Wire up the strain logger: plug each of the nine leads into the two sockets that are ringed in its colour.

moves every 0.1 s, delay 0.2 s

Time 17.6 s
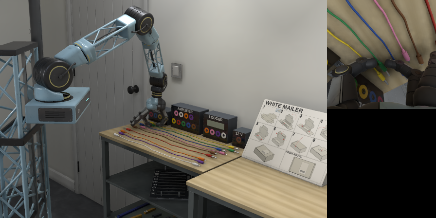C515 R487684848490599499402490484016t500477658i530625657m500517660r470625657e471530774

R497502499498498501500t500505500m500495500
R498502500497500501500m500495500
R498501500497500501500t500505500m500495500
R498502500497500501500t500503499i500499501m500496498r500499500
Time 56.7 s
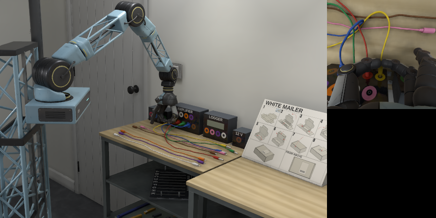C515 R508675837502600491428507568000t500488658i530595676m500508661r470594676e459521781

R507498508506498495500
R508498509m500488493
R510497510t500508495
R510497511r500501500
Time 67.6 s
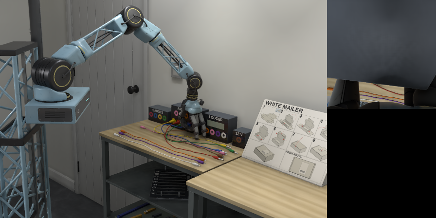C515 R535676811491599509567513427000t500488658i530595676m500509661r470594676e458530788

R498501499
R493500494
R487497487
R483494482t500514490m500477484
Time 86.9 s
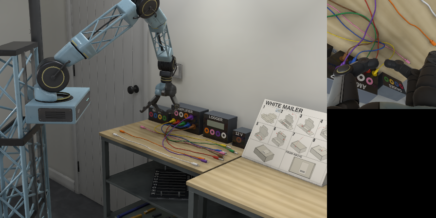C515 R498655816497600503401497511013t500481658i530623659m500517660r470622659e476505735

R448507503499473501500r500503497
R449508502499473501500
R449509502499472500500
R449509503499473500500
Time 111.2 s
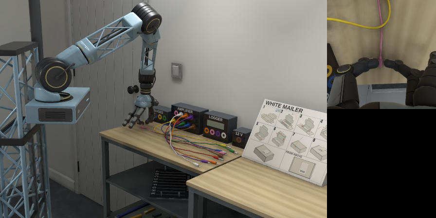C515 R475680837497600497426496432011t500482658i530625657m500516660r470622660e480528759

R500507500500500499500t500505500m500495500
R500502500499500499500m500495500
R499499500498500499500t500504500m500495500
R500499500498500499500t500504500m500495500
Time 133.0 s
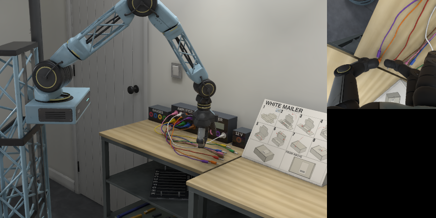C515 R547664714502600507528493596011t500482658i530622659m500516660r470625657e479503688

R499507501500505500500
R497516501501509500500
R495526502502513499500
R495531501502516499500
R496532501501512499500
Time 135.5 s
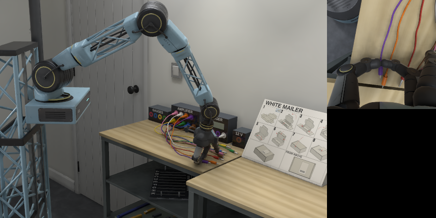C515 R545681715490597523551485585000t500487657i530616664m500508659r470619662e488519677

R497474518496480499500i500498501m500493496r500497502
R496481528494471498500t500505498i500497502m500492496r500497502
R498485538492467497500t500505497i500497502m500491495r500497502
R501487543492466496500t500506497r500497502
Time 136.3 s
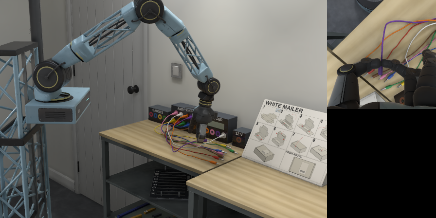C515 R544664738489599500483498599000t500487658i530611667m500508660r470611667e485510703

R513489546497468492500t500508495i500497502m500487492r500497502
R515489545498470492500
R521493545498478494500t500509495i500497502m500485491r500497502
R525500542499486496500
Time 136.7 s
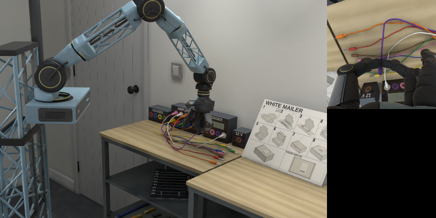C515 R550659758501600491440508580000t500487658i530609669m500508660r470609669e484509716

R519517528500493498500t500510494i500497502m500484490r500497502
R510532513t500511494i500497502m500483489r500497502
R506534506
R507529506t500512493i500497501m500481488r500498501
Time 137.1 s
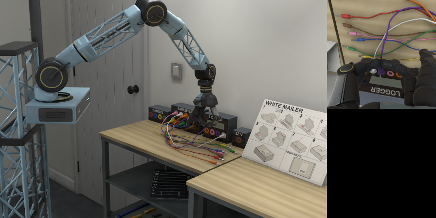C515 R559663773507599490427512567000t500487658i530606671m500508660r470606671e489519724

R507522508
R506516507t500513492i500497501m500480486r500498501
R504509504i500497501m500479486r500497501
R503504501
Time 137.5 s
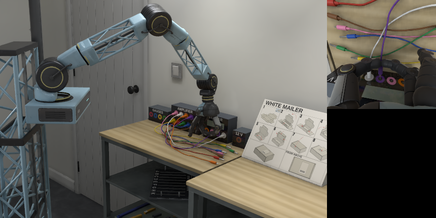C515 R562674776507599490427512568000t500488658i530602672m500508660r470603672e493528728

Rt500514491i500497502m500477485r500496502
hold
Rt500515490i500497502m500476483r500496502
hold
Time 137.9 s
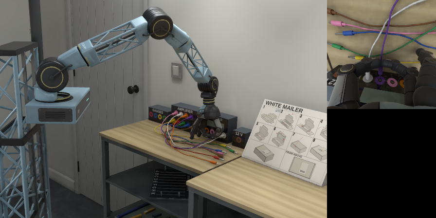C515 R563676776508599491427512568000t500488658i530599674m500508661r470600674e493529728

hold
R502500502499500501500t500516489i500498501m500476482r500498501
R503500505497500502500
R505501506
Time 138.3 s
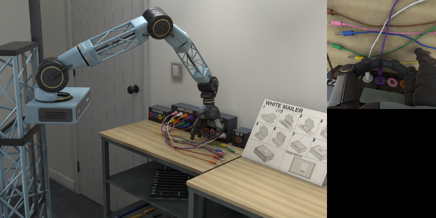C515 R563676777507599490427512568000t500488658i530597676m500508661r470596676e493529728

R505500506
R505499505
R505499505
R504500504
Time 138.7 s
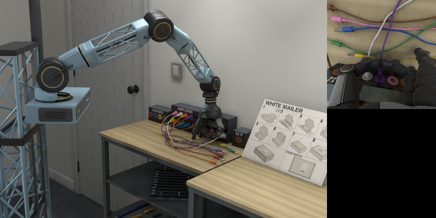C515 R565676779506599488427512567000t500488658i530596676m500508661r470595676e494532731

hold
hold
R502498503503499499500t500514491i500498500m500479485r500499500
R503496504506499499500t500512493m500482488
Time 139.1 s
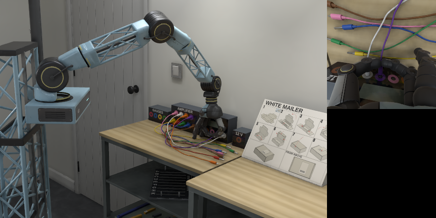C515 R566676779506599488427512567000t500488658i530596676m500508661r470595676e494533731

R504495506508499499500t500511494i500499500m500484490
R505495507507498499500t500510494m500485490
R508495509505498498500t500509494m500486491
R511495513t500509494
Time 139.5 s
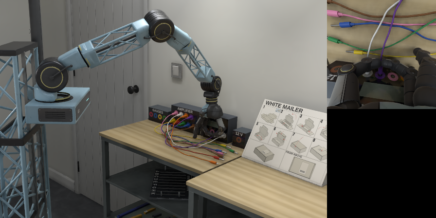C515 R566675780507600496426508567000t500488659i530594676m500508661r470594676e495531726

R512495514m500486492
R513496514m500486492
R514496516t500508495m500487492
hold
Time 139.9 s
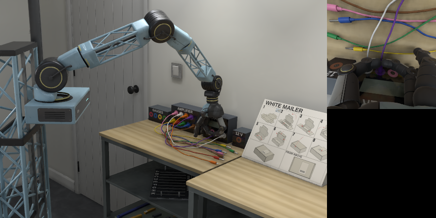C515 R567675782507600498426507566000t500488659i530594676m500509661r470594676e495532726

R509497512
R504498507
R501499503
R498499501
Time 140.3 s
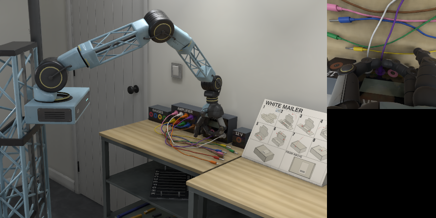C515 R567675782508600498426507566000t500488659i530594676m500509661r470594676e495531725

R499499500
R499500500m500488493
hold
R500500499
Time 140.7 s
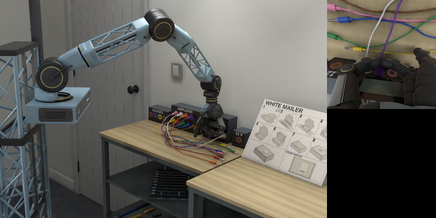C515 R567675782508600499426507566000t500487659i530594676m500509661r470594676e495531725

Rt500508495i500501500r500501500
Rt500504496i500508496m500493495r500508496
R500499499t500497498i500517491m500503497r500520489
R500499500t500492499i500523487m500509498r500522487
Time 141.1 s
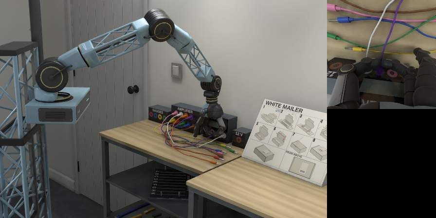C515 R567675782508600499426507566000t500487659i530596675m500509661r470596675e495531725

R499498500t500492500i500518489m500510500r500520486
R498490500t500494500i500515489m500508501r500514489
R497479498i500506495r500508493
R496467497i500505495m500501500
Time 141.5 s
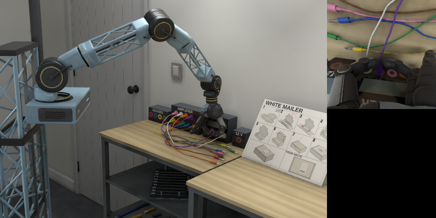C515 R567673782508600499426507566014t500480658i530619662m500517660r470621660e494530725

R494463494500502501500t500502500m500498500
R490470484500512501500i500502498
R486482473500522501500i500505496
R486492469500529501500i500505496
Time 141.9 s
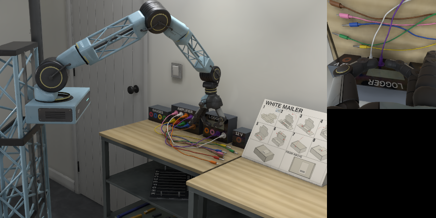C515 R564660778508600498430507571013t500480658i530620661m500517660r470624657e489519721

R487498471500533501500
R488502474500535501500
R489501476500535501500
R490501477500535501500
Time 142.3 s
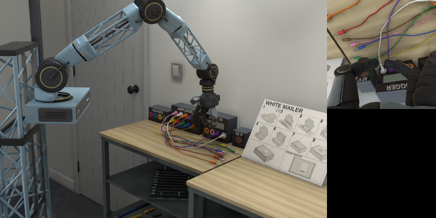C515 R558658766506600496470506595012t500481658i530624658m500517660r470624657e484511721

R493501478501535501500
R496502481501535501500
R498502483500535501500
R498501486500535500500
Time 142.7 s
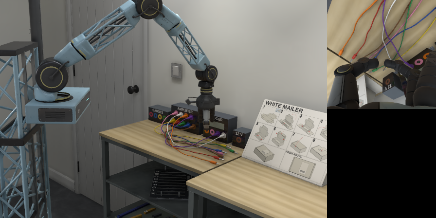C515 R555659757502600495522504597012t500481658i530624658m500517660r470624657e481507722

R499501486500535500500
R500501486501535500500
R501502486501535500500
R500502486500535500500
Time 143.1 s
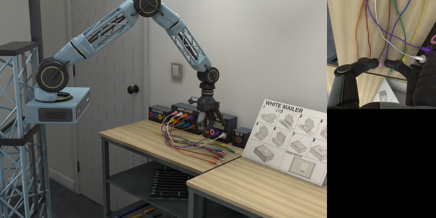C515 R554659751500600496568503573012t500481658i530623658m500517660r470625657e480507725

R500501486500535499500
R500501486500535499500
R500501486500535499500
R500502486500535499500
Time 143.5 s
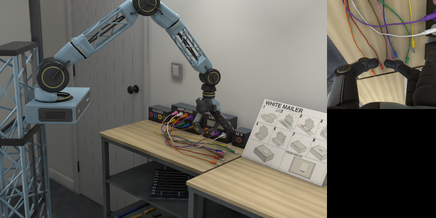C515 R554660745498600497596502529012t500481658i530623658m500517660r470625657e479506728

R500502487500535499500
R500502486500535499500
R500502486500535499500
R500501486500535499500
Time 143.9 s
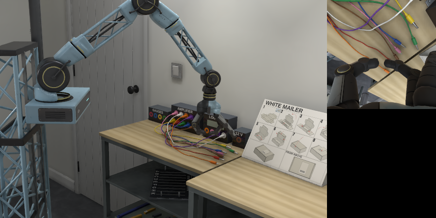C515 R554661739498600498597501477012t500481658i530623658m500517660r470625657e478506731

R500501486500535499500
R500501486500535499500
R500502486499535499500
R500501486499535499500
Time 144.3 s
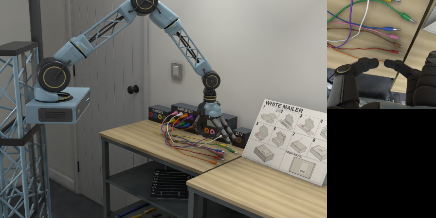C515 R554661733499600499572500431012t500481658i530623658m500517660r470625657e477507735

R500501487499535499500
R500501486499535499500
R500502486499535500500
R500502486499535500500
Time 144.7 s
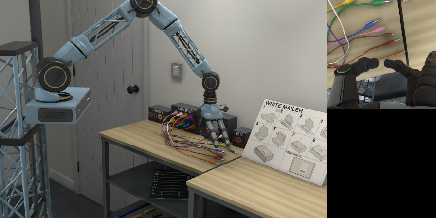C515 R554662727499600499528499404012t500481658i530623658m500517660r470625657e477508739

R500502486499535499500
R499501486499535499500
R500501486499535500500
R501502487499533500500
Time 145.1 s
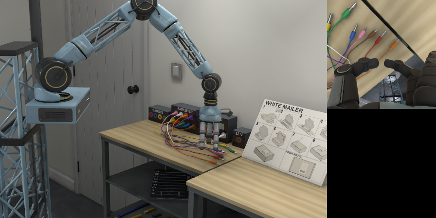C515 R554663722499600498476498403012t500481658i530623658m500517660r470625657e477511744

R501502487499529500500
R500501487499521500500
R500501487499513500500
R500502490499506500500
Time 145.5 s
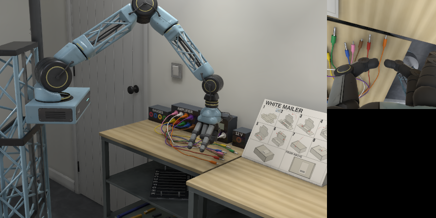C515 R554663716498600498438497422012t500481658i530623658m500517660r470625657e478514747

R499501495500502500500
hold
hold
hold
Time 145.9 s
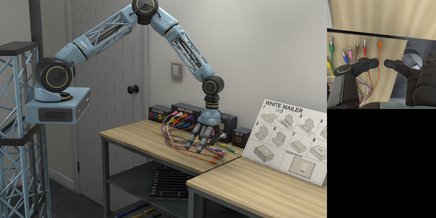C515 R554664713498600498433497426012t500481658i530623658m500517660r470625657e479515747

R500509500
R500518500
R500528500
R499532500
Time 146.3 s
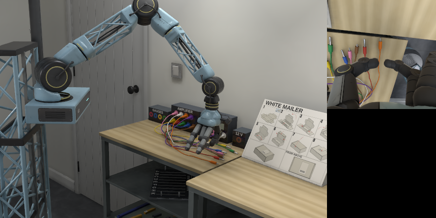C515 R554668713498600497433497425012t500481658i530623658m500517660r470625657e480517747

R498532499
R499527499
R500520500
R500514501500500500500t500502500m500498500
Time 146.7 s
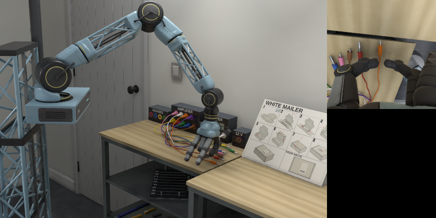C515 R554681713497600497433496425012t500481658i530623658m500517660r470625657e485525746

R500506500500500501500t500505500m500495500
R500501499501500502500
R500500499501500502500t500505500m500495500
R500501499501500502500t500504500m500495500
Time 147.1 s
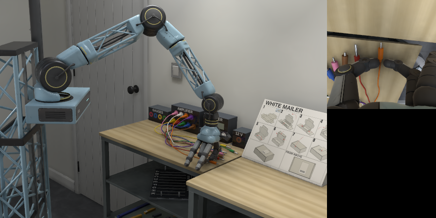C515 R554684713496600498434496425005t500485658i530623658m500513660r470625657e487528746

R500500500501500502500t500504500m500495500
R500500500501500502500t500502498i500501499m500496497r500499501
Rt500503498i500499501m500494497r500497503
Ri500498501r500496504
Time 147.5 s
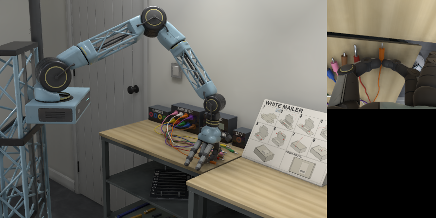C515 R554684713493600499434495425000t500487659i530623658m500510661r470624657e488529745

Ri500498502r500495505
Rt500503498r500495504
R500500500501500501500i500496503r500498502
R501500500504500508500i500498501
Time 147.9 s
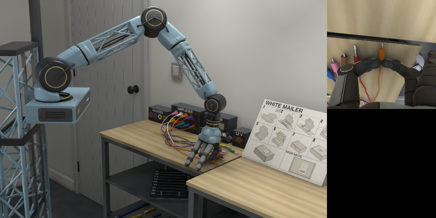C515 R554684713493600499434495425000t500487658i530622660m500510660r470620661e488529745

R501499499507500514500r500499500
R502490498506500512500r500501499
R500479500503499505500
R496470505500496500500r500499501
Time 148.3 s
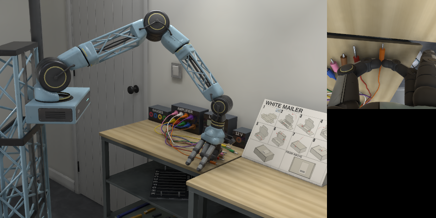C515 R554683713479598506435491425000t500488658i530614666m500510660r470618663e492534740

R492469511499491500500e484478515
R487475523497482499500e478478527
R482482535495474499500e472479536
R479485544494470498500e468480540
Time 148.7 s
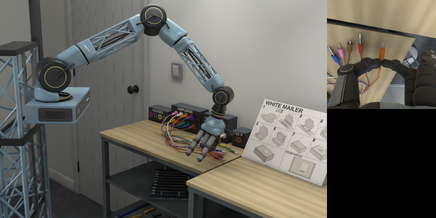C515 R551671718479598502446490417000t500488658i530614666m500510660r470617663e486524745

R481487547494469497500e466481540
R483490550494469496500
R484492552495469496500
R485493553496470495500
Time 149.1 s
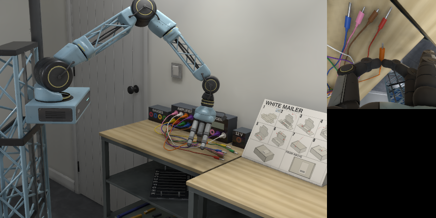C515 R543666737486598486487484402000t500488658i530614666m500510660r470617663e472516761

R487493551496470495500
R488493550497470494500
R491493550498469494500
R496493548499469494500
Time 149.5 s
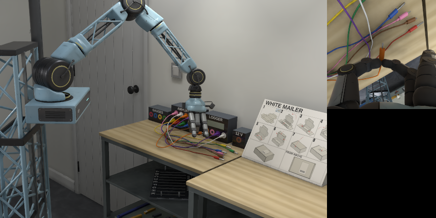C515 R538663759502597478529478407000t500488658i530614666m500510660r470617663e457511774

R500495545499472494500
R506504539500482496500
R511516531500492498500
R513524519
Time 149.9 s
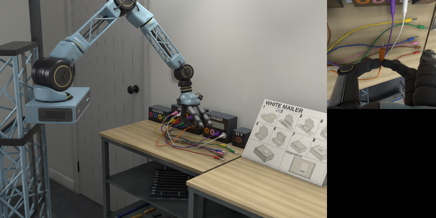C515 R538661778518596480560473425000t500488658i530614666m500510660r470617663e449509780

R510525511
R507520507
R506516506
R504510504
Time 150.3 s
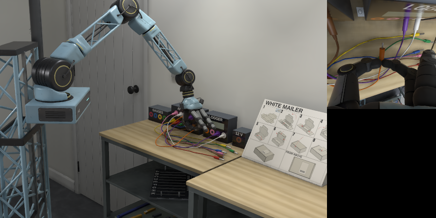C515 R543671785519596480561472426000t500488658i530614666m500510660r470617663e453519785

R502504502
hold
hold
hold
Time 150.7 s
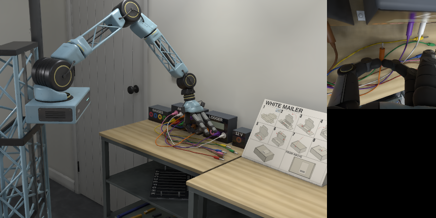C515 R544674786519596480561473426000t500488658i530614666m500510660r470617663e455521785

R506501504500498502500
R511503509500495504500
R514505510500495506500
R512504510500496505500
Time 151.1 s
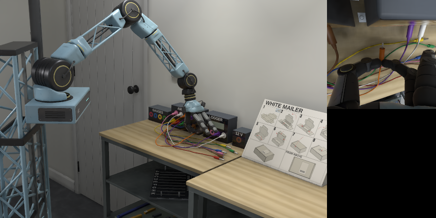C515 R546674788517597481564474428000t500488658i530614666m500510660r470617663e457523784

R509501508500497503500
R506500506
R505499505
R505499505
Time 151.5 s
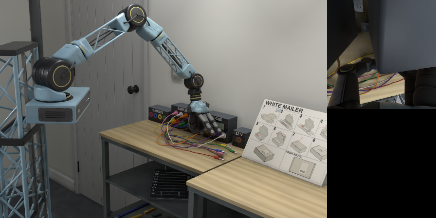C515 R550675791513597481569477431000t500488658i530614666m500510660r470617663e462527783

hold
hold
hold
R501499502502502498500t500504498i500505496m500494497
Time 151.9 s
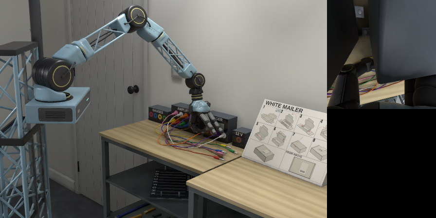C515 R552675793513597481569477431000t500488658i530614666m500509660r470617663e462528783

R503498503504505496500i500504497m500493496r500499501
R504498504504506496500t500505498i500503498r500497502
R505497506504505496500t500506497i500501499m500492495
R507497508i500498501m500491495r500497502
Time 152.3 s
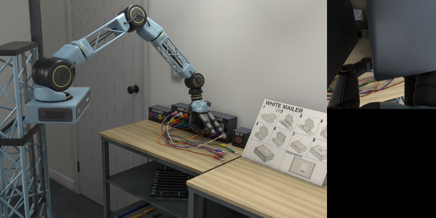C515 R552675793516597484564478426000t500487658i530617664m500509660r470616664e462527783

R509496510t500507496i500497502m500490494r500494504
R511496512i500493505m500489494r500492505
R511497511t500508495i500492505r500492505
R513496513i500492505r500492505
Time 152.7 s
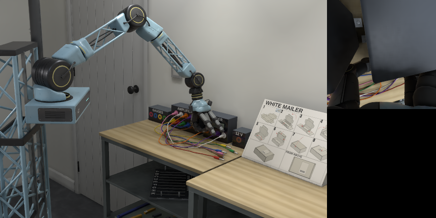C515 R554675795516597485562478425000t500487659i530613666m500509660r470610669e462528783

Ri500493504r500492504
R508497508i500492504
R503498503i500492504r500495502
R500499500i500493504r500495502
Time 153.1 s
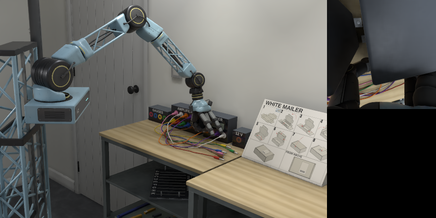C515 R554675795517597485562478425000t500487659i530604672m500509660r470600674e462528783

R497500497t500507495i500494503
R497500497
hold
hold
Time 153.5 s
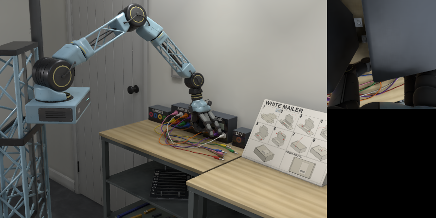C515 R554675795518597486562478425000t500487659i530596676m500509660r470596676e461526783

Rt500506496i500502499m500491495r500502499
Rt500500497i500514493m500499497r500513493
Rt500494499i500521488m500507499r500519490
R498498499t500492500i500520488m500510500r500523486
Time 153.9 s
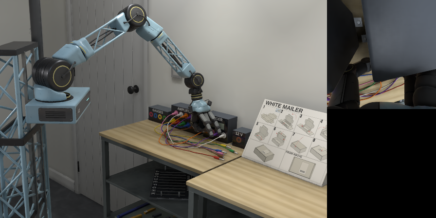C515 R553675795518597486562478425000t500487659i530599675m500509660r470598674e461527783

R497488501t500492500i500514490m500510501r500518487
R495478501t500495500i500509493m500505501
R495466499500501500500t500498500r500505495
R497461495500504500500t500502500i500505496m500498500r500504496
